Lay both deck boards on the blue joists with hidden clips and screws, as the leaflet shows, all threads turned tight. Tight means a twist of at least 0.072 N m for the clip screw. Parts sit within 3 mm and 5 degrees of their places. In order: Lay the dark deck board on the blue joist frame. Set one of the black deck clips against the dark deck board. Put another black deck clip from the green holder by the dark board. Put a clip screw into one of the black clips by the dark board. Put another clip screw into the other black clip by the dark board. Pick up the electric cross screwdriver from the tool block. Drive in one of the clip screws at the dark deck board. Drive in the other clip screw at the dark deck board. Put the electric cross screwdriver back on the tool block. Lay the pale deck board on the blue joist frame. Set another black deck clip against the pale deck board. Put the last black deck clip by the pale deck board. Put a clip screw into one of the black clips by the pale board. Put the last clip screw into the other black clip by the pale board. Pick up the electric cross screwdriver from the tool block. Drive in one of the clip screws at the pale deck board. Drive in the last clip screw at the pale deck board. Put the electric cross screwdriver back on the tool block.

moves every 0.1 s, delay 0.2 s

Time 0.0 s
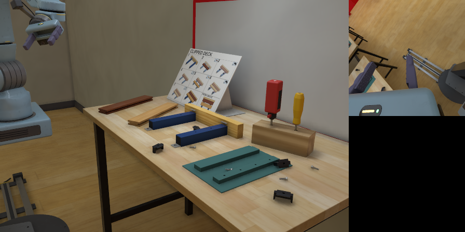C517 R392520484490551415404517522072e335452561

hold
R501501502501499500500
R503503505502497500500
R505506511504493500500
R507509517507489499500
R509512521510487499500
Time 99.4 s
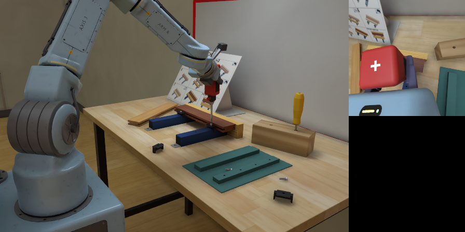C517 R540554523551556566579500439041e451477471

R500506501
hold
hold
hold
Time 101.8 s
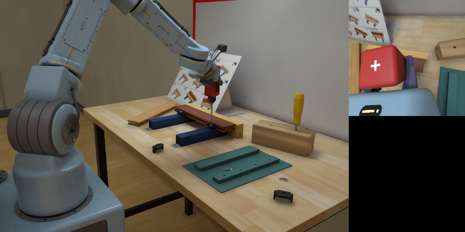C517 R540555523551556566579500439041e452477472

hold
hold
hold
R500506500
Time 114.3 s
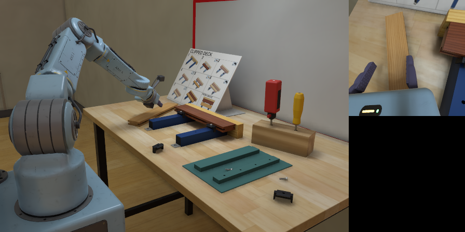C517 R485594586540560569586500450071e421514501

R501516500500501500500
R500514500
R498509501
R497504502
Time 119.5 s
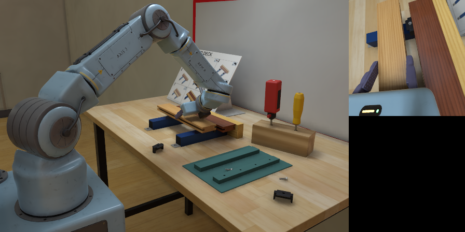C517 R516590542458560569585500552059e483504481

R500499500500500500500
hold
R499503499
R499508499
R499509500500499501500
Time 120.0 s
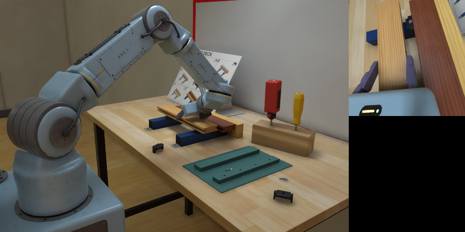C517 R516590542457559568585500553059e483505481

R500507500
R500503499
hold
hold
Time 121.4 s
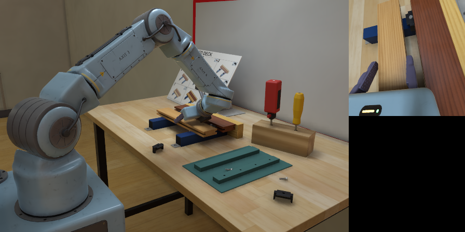C517 R515594541457559568584499554065e484507481

R499492499509500487500e486489502
R499492500509500487500
R501494501506500490500
R504496502504500494500
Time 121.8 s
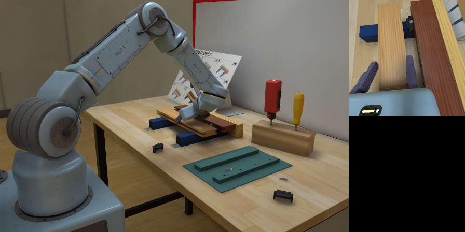C517 R515591541467558574582480553065e479502482

R507498504
R508499505
R509500506
R508500505
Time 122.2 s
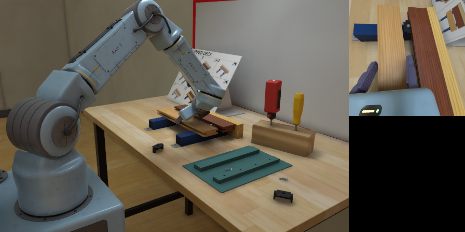C517 R516589542472556578580468551065e477501482

R505501503
R502501501500501499500
R501501501
hold
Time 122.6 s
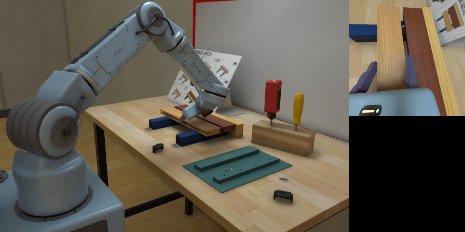C517 R519588544472556578580468551065e479503482

R500501501
R497499499
R494496496500500500500
R492490495498500504500
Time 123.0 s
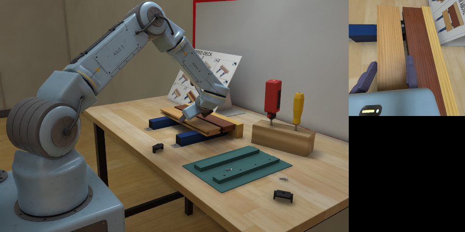C517 R519589544473557578580468551065e479503482

R492484495495500507500
R492477495493500510500
R491474495492500512500
R493475495492500512500
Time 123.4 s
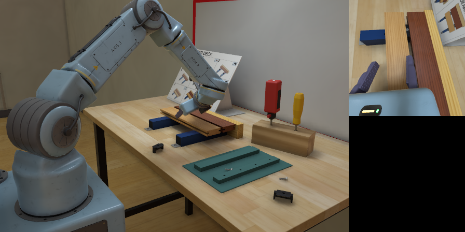C517 R516583542469558575582477552065e477499480

R494479496493500511500
R495485497496499508500
R497490498498499505500
R499496499499500502500
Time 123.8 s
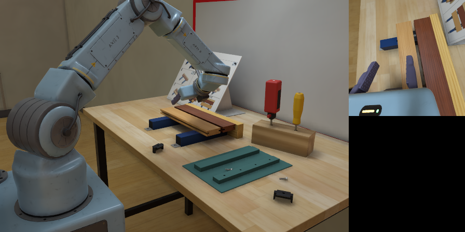C517 R513573540459560569585497553065e476493476

R499499500
hold
hold
R500501499499502501491
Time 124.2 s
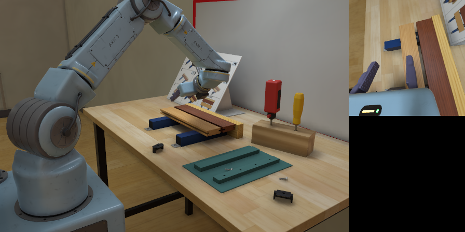C517 R512571539457559568584500554065e477491475

R499502497499505501500
R496503494498510502500
R495504492497514503500
R494505491497516503500
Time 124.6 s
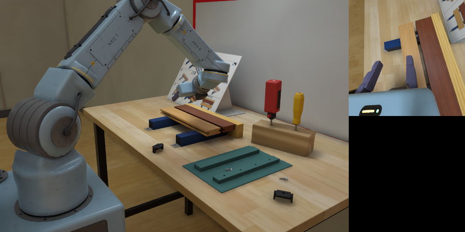C517 R512572538460560570587502549056e476491474

R494506489497518504500
R494505488496518504500
R493505489496518504500
R493506490496518503500e481490499
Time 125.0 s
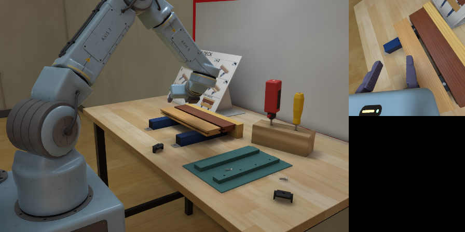C517 R509574534475561575596509525056e470486473

R493506488496518503500e481491500
R494506488496518504500
R494506488497518504500
R493506488497518504500
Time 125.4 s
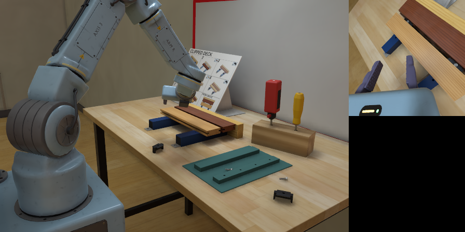C517 R506576530490564576599514501056e462481472

R493506488496518504500
R494505488496518504500
R493505488496518503500
R493506488496518503500
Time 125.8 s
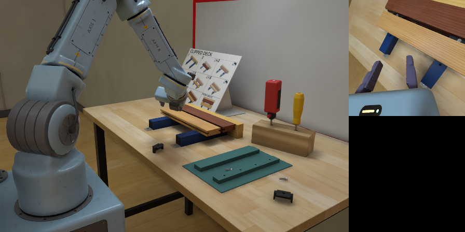C517 R504579525507568573594519473056e456477471

R493506488496518504500
R493506487497518504500
R493506487496518504500
R493506488496518503500
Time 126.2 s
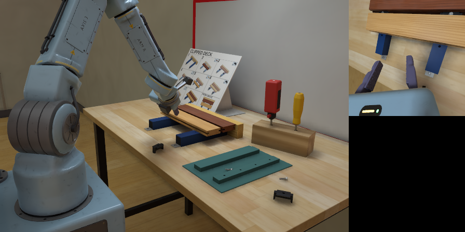C517 R500582518523574564580522444056e449475470

R493506487496518503500
R492506487496518504500
R492506486496519504500
R492506487497519504500
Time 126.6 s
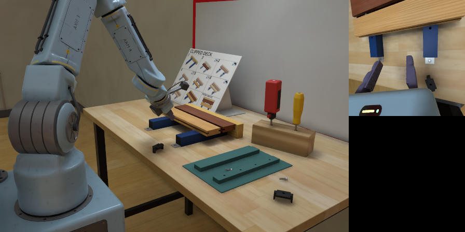C517 R497584513535578551561522424056e441474471

R492506487497518503500
R492506486496517503500
R491506487496517504500
R492506487496518504500
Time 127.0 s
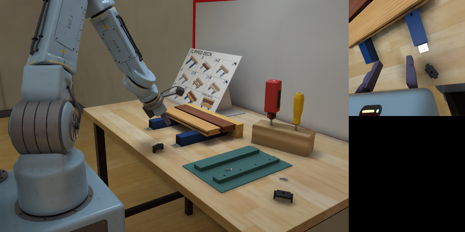C517 R494587507543583536536521409056e434475472

R492506486496518504500
R491506486496518504500
R491506486496519504500
R491506487496518503500
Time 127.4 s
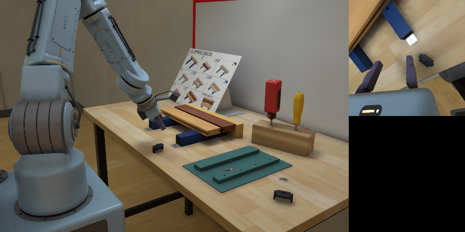C517 R490590500545587519508517402056e428475473

R491506487496518503500
R491506487496518504500
R491505486497518504500
R491505486497518504500
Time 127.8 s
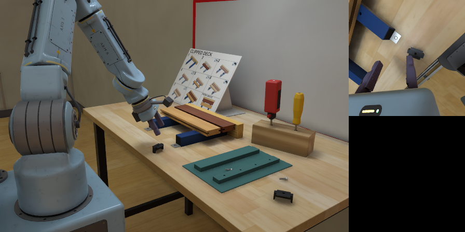C517 R486592495543590501480511403056e424477475

R490506487496518504500
R491506488496517504500
R491505489497515503500
R494503492498511502500
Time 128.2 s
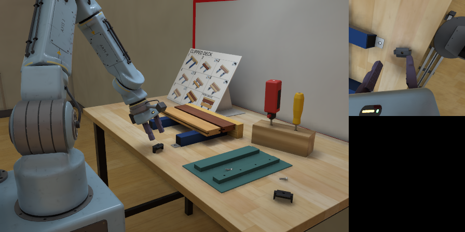C517 R482595489536592486454504411056e424478476

R496502495498507502500
hold
R500500499
hold
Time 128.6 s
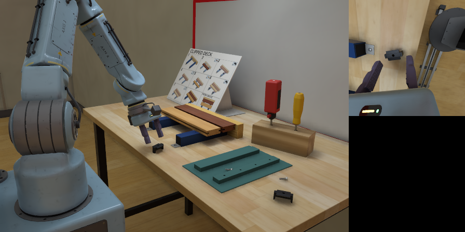C517 R479596486530593478441500419056e424479477

hold
R502506502500501500500
R504512504500503500500
R504516504
R502516502500501500500
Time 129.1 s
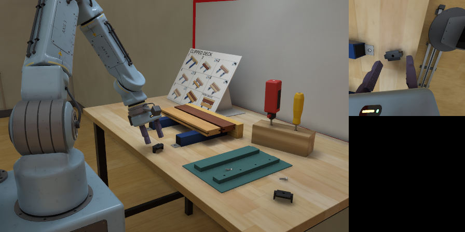C517 R480597486530593478441500420056e425480478

R502511503
R502506504
R502502502
hold
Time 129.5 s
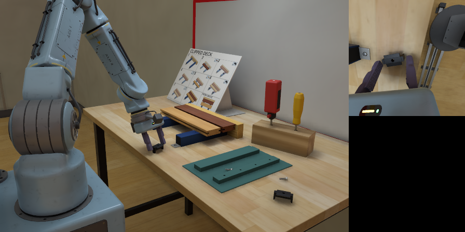C517 R481603487530593477439500421056e428485483

hold
R500500500500501500460
R500500500500501500460
R500500500500500500460
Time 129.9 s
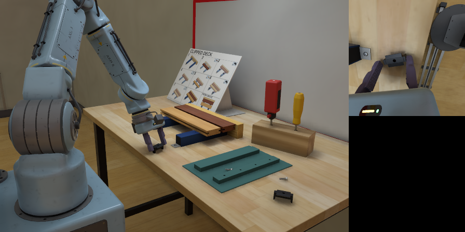C517 R482603488530593477439500421056e428486484

R500500500500500500460
R500500500500500500490
R500500500500500500490
R500500500500500500490
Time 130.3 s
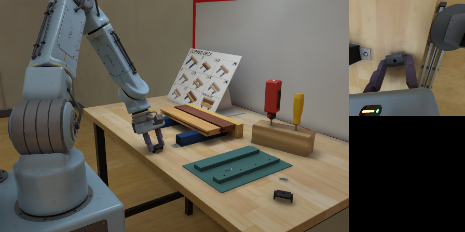C517 R482603488529593476438500421043e428486484

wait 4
R500496500
R500491500
R500485500
R500482500
